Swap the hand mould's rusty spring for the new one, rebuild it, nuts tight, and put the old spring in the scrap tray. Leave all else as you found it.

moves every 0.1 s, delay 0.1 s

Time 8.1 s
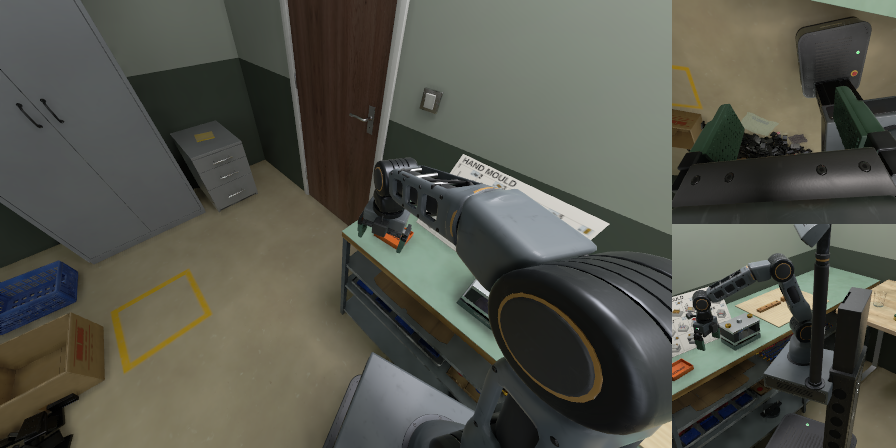C548 R526615342500600500587500451094e540540262 E529548

B506500457
B505500464
B504500471
B503500477
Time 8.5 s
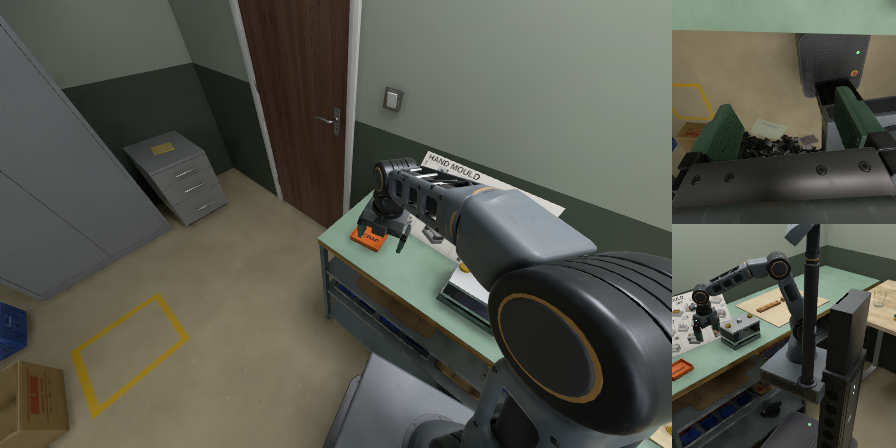C548 R525615341500600500587500451094e541540262 E529548

B502500483
R499500500 B501500490
hold
hold
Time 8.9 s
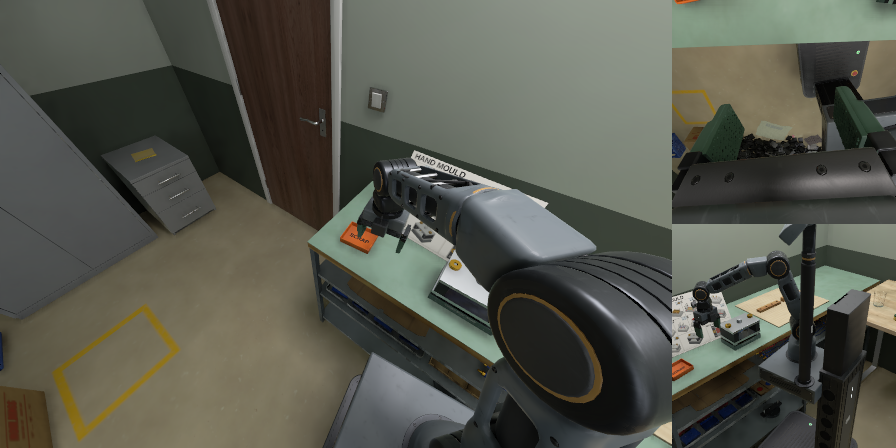C548 R525615341500600500587500451094e541540262 E529548

B500500500
E491500
E468500
E435500
E402501
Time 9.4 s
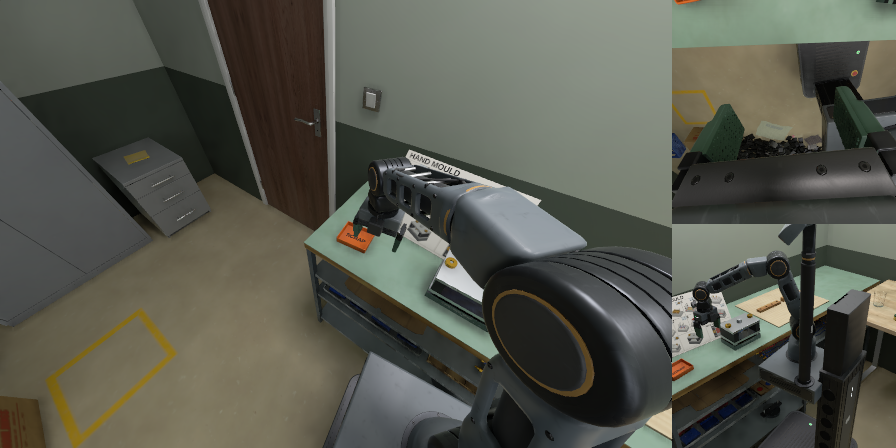C548 R520615343500600501589500455094e540540264 E526548

E377501
E365501
E367500
E383500
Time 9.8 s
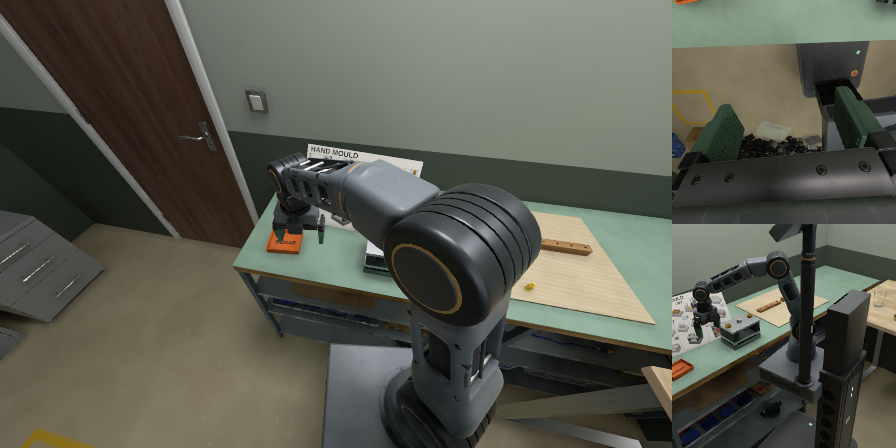C548 R465615341500600501600500502094e519540281 E499548

E411500
E447500
hold
hold
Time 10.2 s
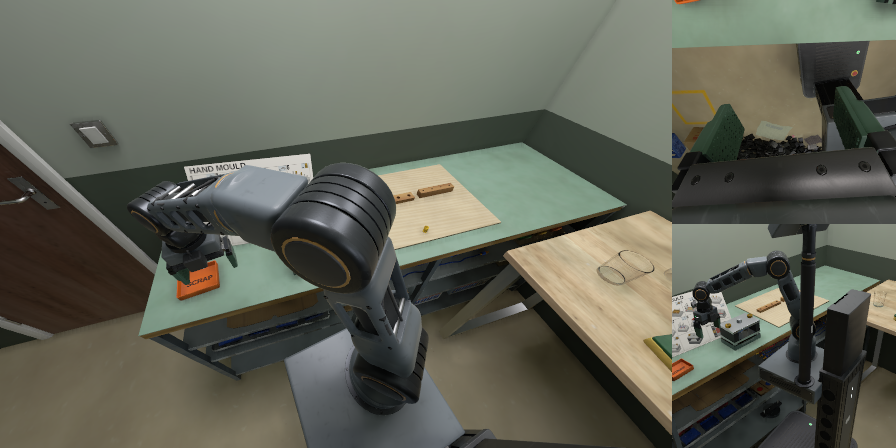C548 R421615318500600501590500544094e495540286 E474548

hold
hold
hold
hold
R504501505500508500460
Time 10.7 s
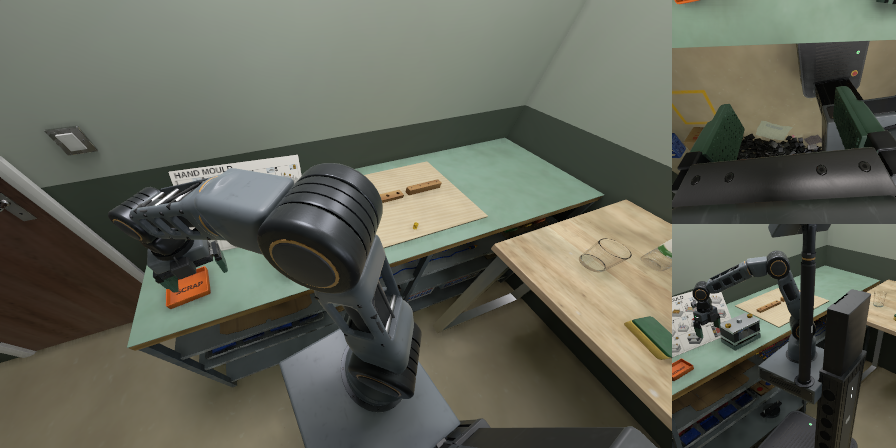C548 R418615316500600501588500547094e493540286 E472548

R508503511500519500460
R515505520500533500460
R520507527500545500500
R523509531500551500460
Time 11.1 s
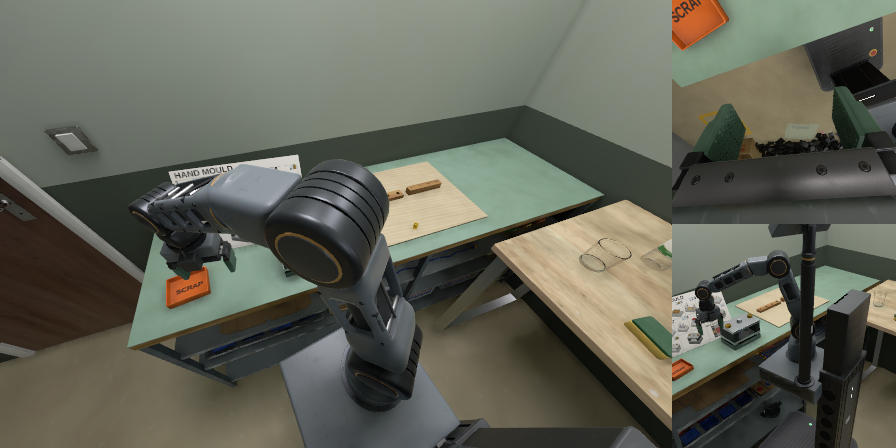C548 R423617322500600500600500510087e495540287 E472548

R524509532500553500464
R524509532500554500500
R524509532500555500500
R524510532500555499500
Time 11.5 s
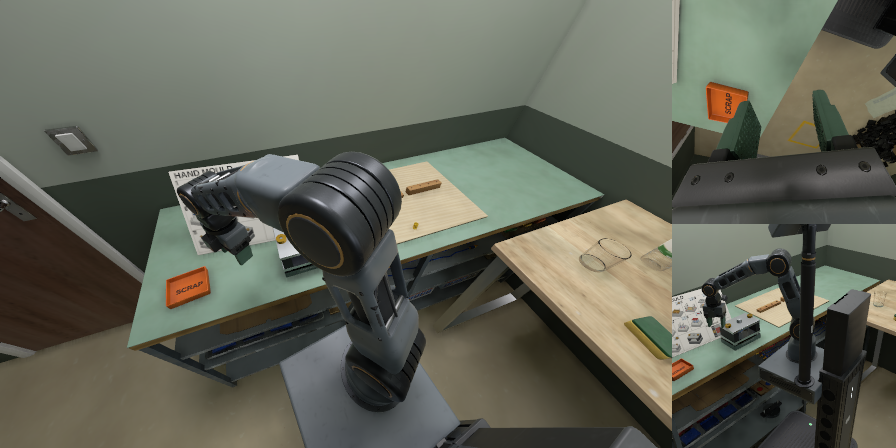C548 R432621334500600500582500442056e497540290 E472548

R523511532500554499500
R524512532500554499500
R524512532500554499500
R523513531501553499500
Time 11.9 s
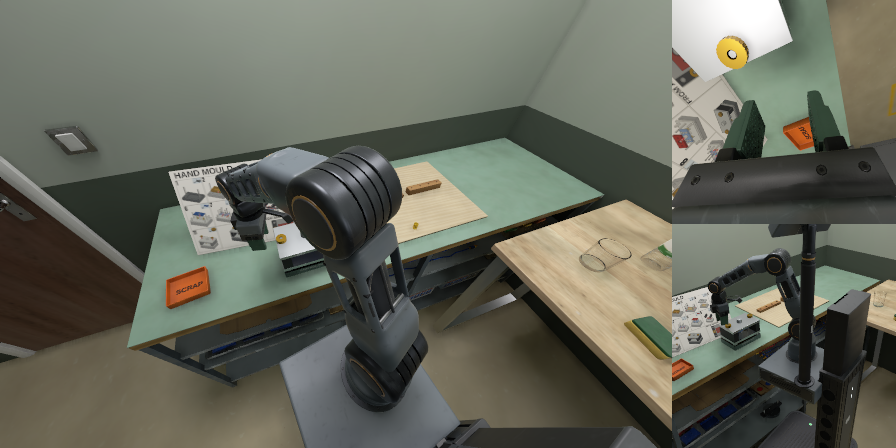C548 R444626350500600499500499400047e498541295 E472548

R521514528501548499500
R514512520501534500500
R508510511500519500500
R503505504500508500500
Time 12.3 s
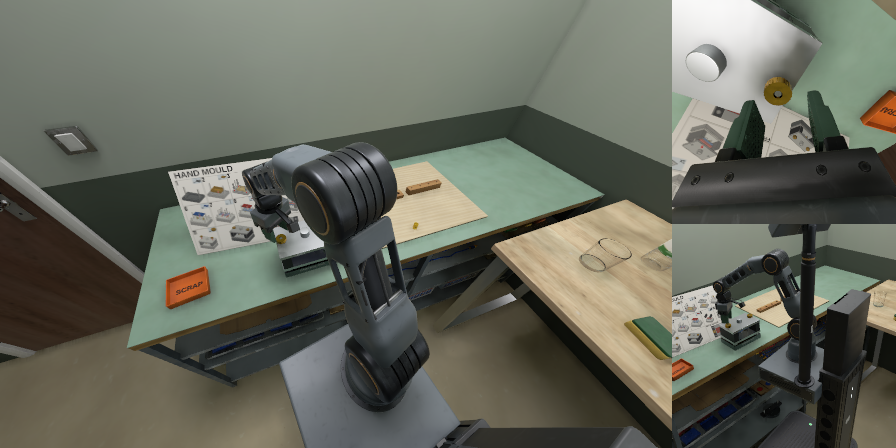C548 R452632361500600499442499418047e498543301 E472548

hold
R500500500
hold
R500501500
R501504500
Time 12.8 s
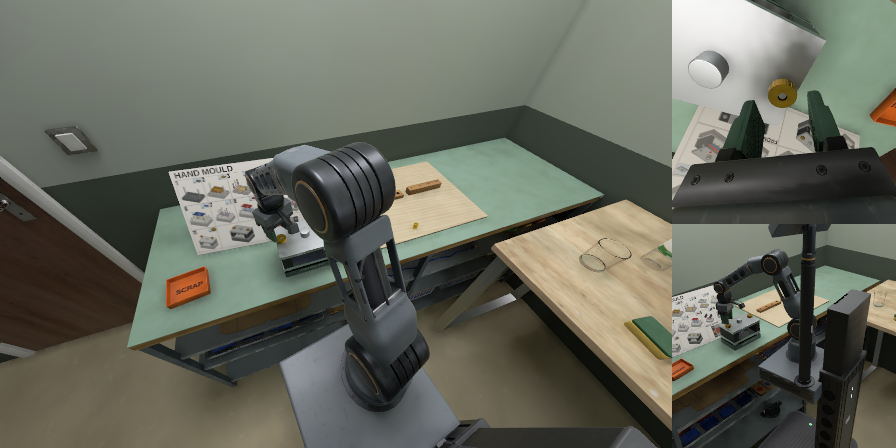C548 R452633362500600500439499421047e498543302 E472548

R501508501500501499500
R501514501
R500518500
R500516500
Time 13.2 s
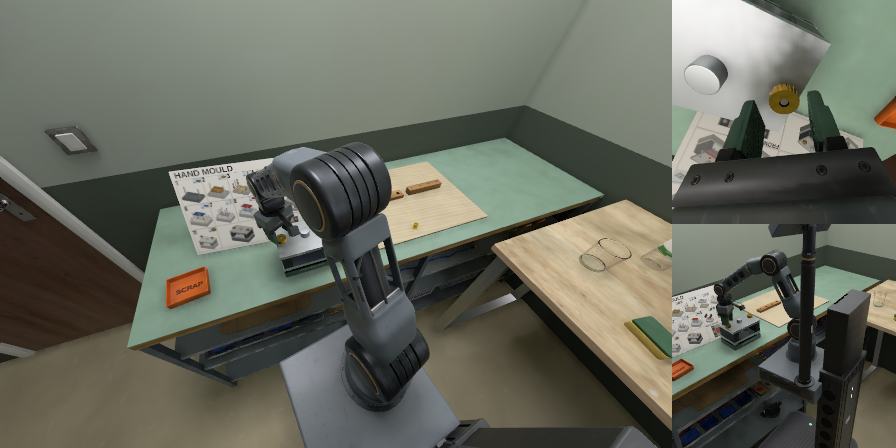C548 R453636362501600500438500421047e497544304 E472548

R500511500
R501505500
hold
R500500500
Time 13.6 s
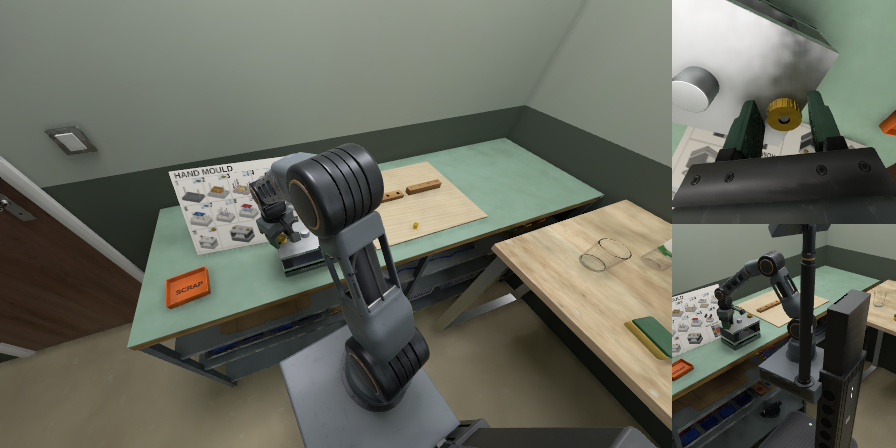C548 R453642362501600499438500421047e496545306 E472548

R500500500500500501473
hold
R500500500
hold
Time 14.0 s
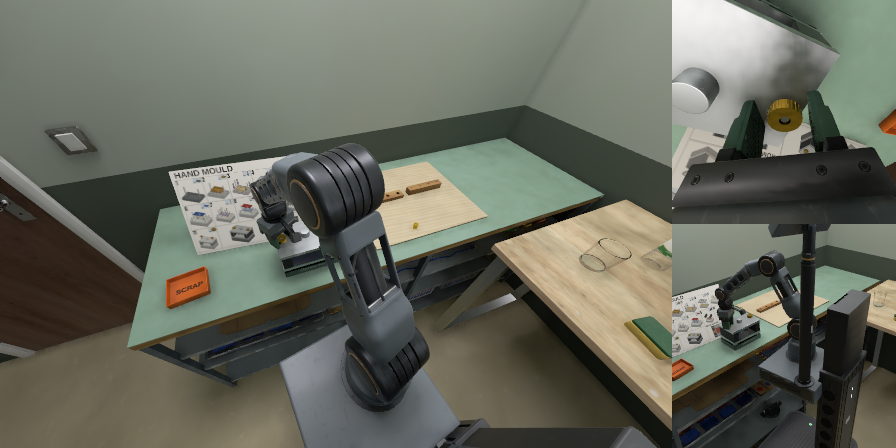C548 R453642362500600499438499421047e496545306 E472548

hold
hold
hold
hold
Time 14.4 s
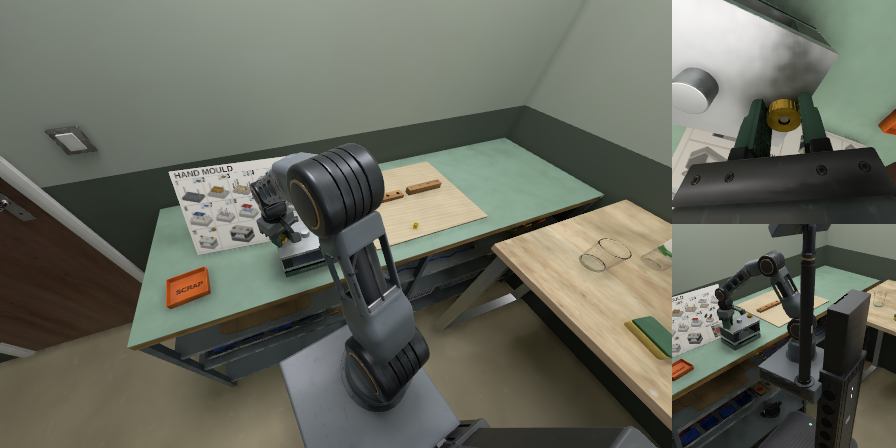C548 R453642362500600499438499421030e496545306 E472548

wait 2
R500500501501475500500
R500500501501451500500
R500500500500443500500
R500500500500442500500
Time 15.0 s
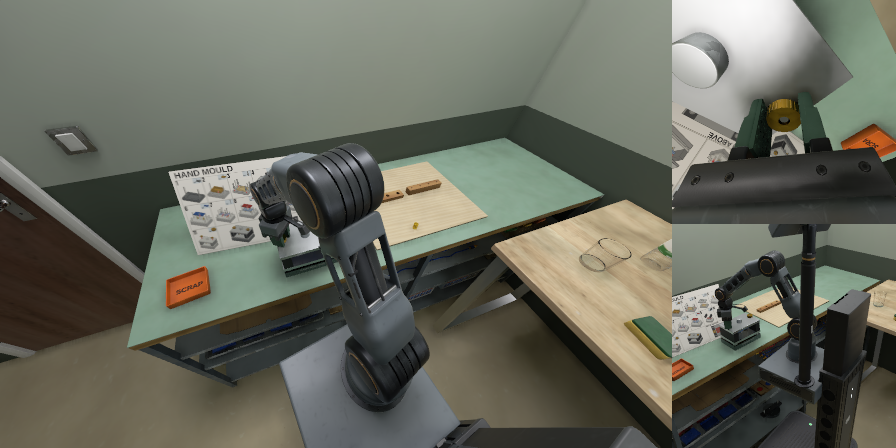C548 R453642362500600500481500402030e496545306 E472548

R500500500500442500500
R500500500500443501500
R500500500500442501500
R500500500500443500500
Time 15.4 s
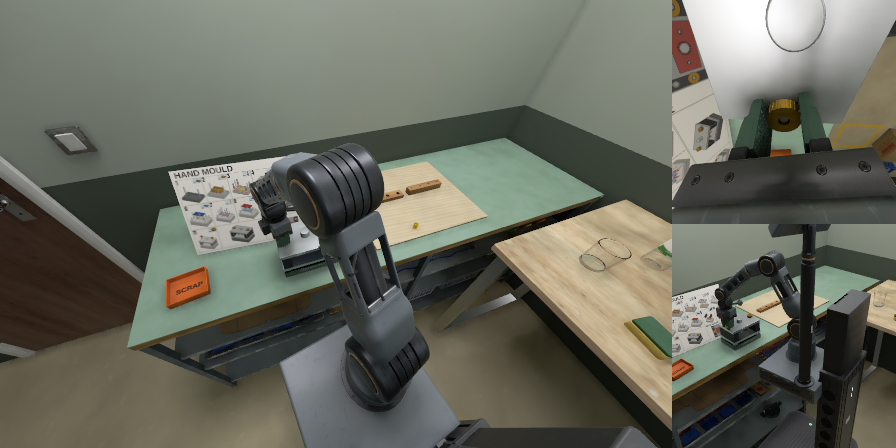C548 R453642362500600500564500423030e496545306 E472548

R500500500500442500500
R500500500500443500500
R501500499500442500500
R501500499499442501500
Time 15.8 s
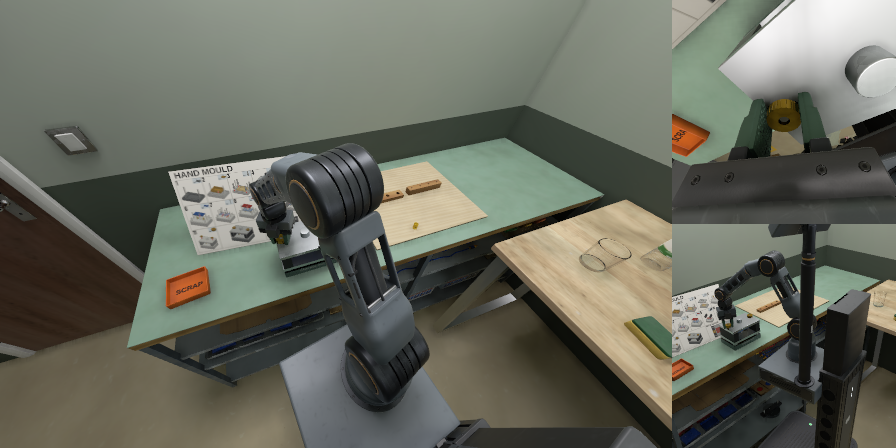C548 R453641362500600500600500501030e496545306 E472548

R501500499499442500500
R501500500500443500500
R500500500500442500500
R500500500500442501500
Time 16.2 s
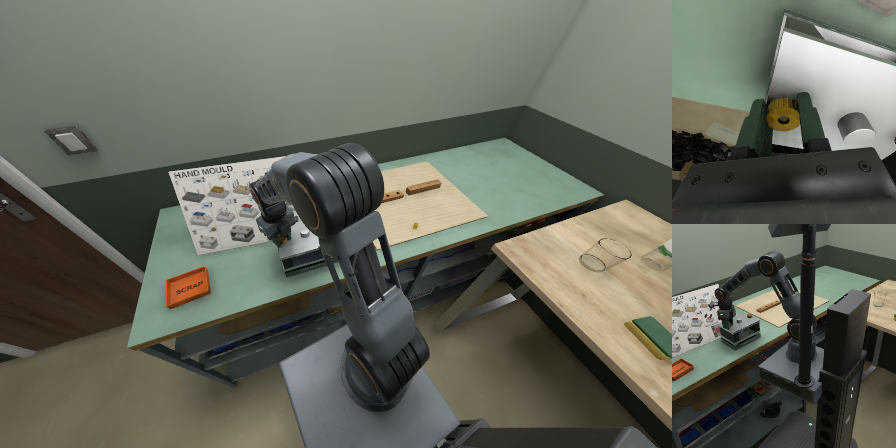C548 R453641362500600500562500579029e496545306 E472548

R500500500500443501500
R500500500500443500500
R500500500500442501500
R500500500500442501500
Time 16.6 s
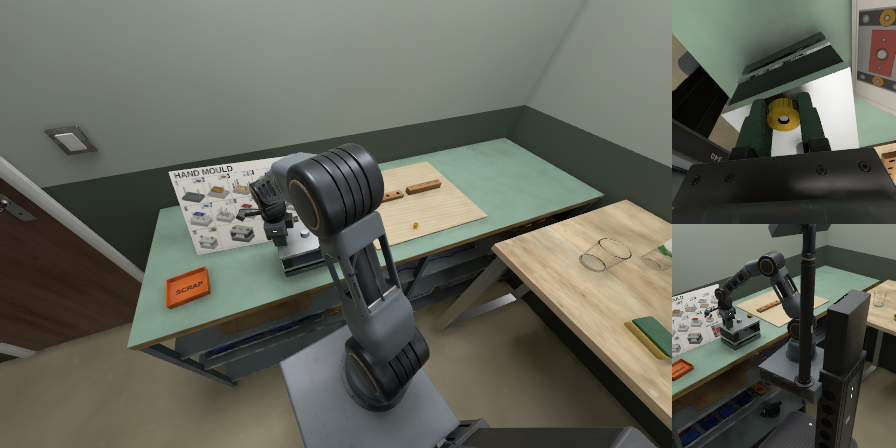C548 R453641362501600500479500598029e496545306 E472548

R500500500500442501500
R500500500499442501500
R500500500499443501500
R501500500499442501500
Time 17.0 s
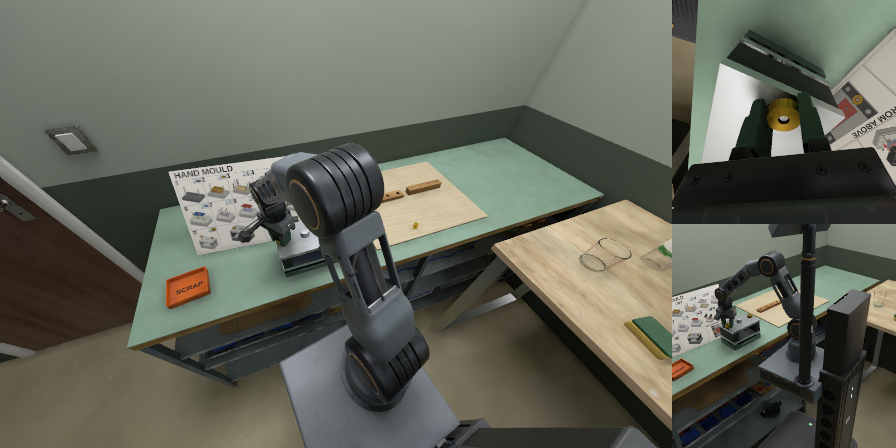C548 R453641362500600500411500545029e496545306 E472548

R501500500500442500500
R501500500500451500510
R501500500500492500500
R501500500500535500500
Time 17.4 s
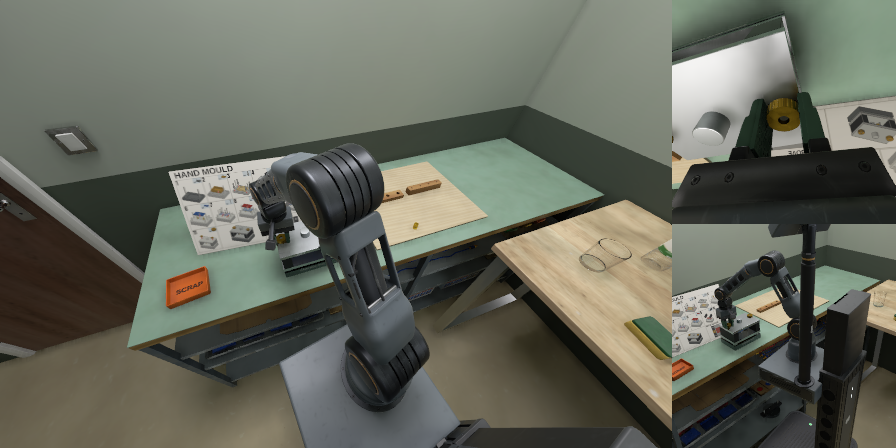C548 R453641362500600500403501474029e496545306 E472548

R501500500500554500500
R501500500500558500500
R500500500500558500500
R499500500500558500500
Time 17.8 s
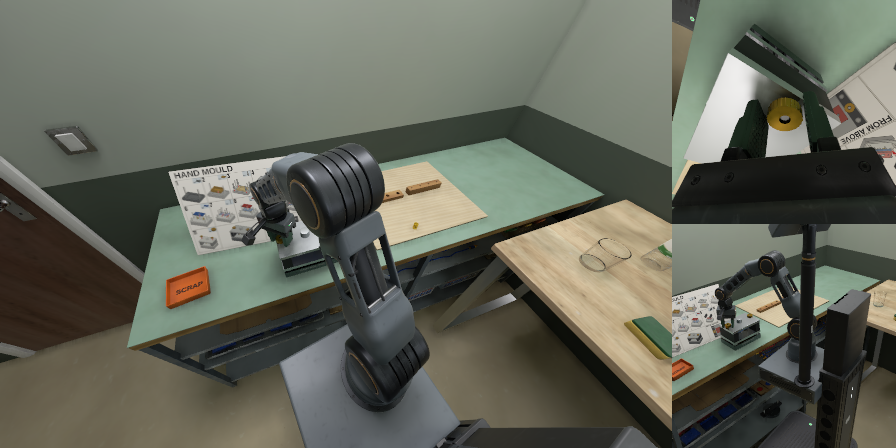C548 R453641362500600500414500551039e496545306 E472548

R500500500500558500500
R500500500500557499500
R500500500500558499500
R500500500500558500500
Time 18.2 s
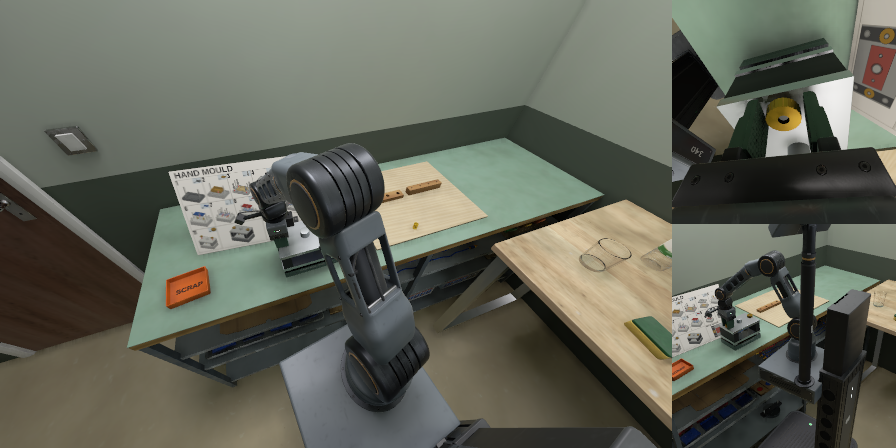C548 R453641362500600500485500599039e496545306 E472548

R500499500500557500500
R500499500500557500500
R500500500500558500500
R500500500500558499500
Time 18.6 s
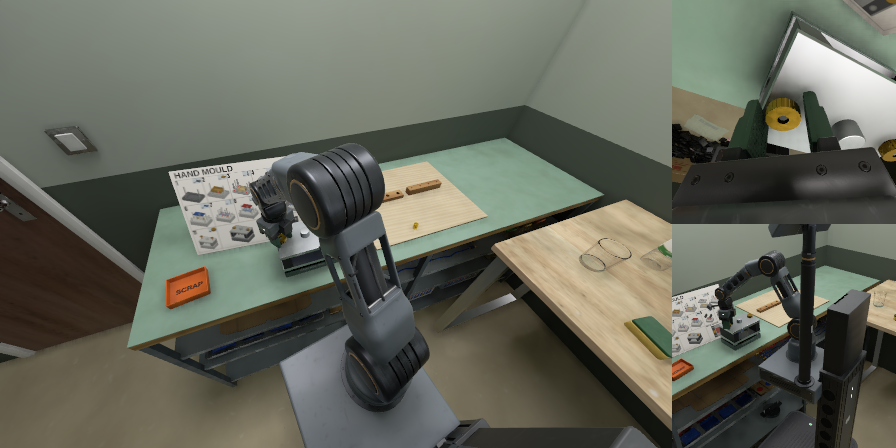C548 R453641362500600500567500574039e496545306 E472548

R500500500500558499500
R500500500500558500500
R500500500500558500500
R500500500500558500500
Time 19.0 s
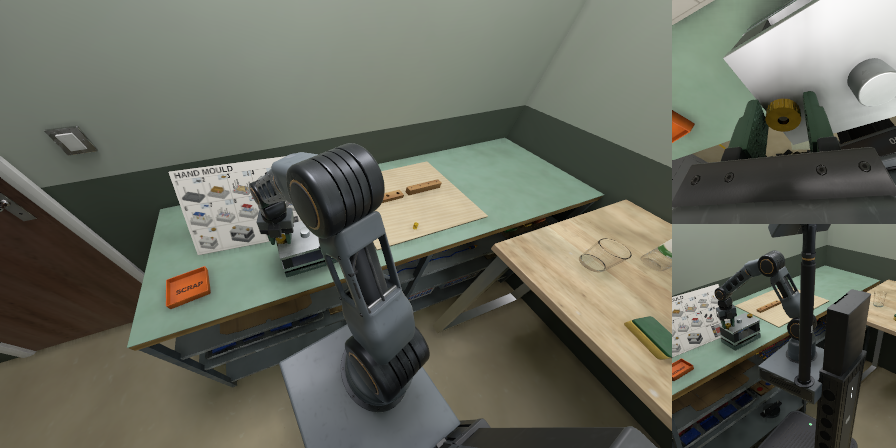C548 R453641362500600500600500505039e496545306 E472548

R500500500500558500500
R500500500500557500500
R500500500500557499500
R500500500500557499500
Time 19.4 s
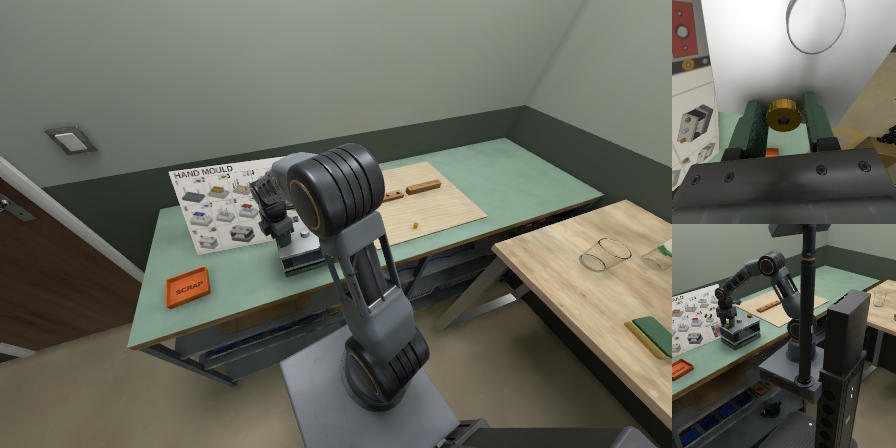C548 R453641362500600500558500419039e496545306 E472548

R500500500500557500500
R500500500501558500481
R500500500500558499500
R500500500500554500500
